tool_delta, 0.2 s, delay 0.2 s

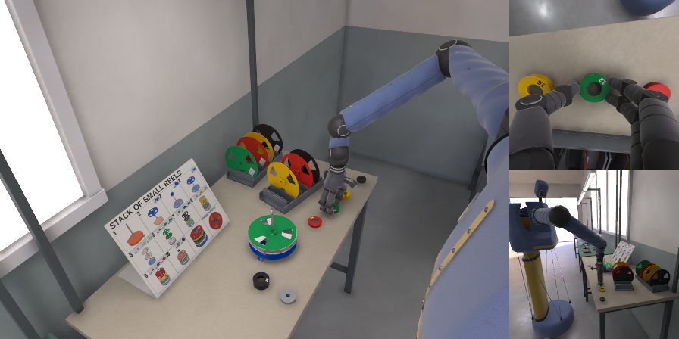R 278 1018 1152, -1 100 0, -66 -1 -75, 46, tips 0 -36 176, 15 33 178, -15 32 178. Base. Camera 1040, -3 58 81, 100 4 0

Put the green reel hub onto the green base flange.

R500501467500500500485t500514497i500489498m500489498 B500500500
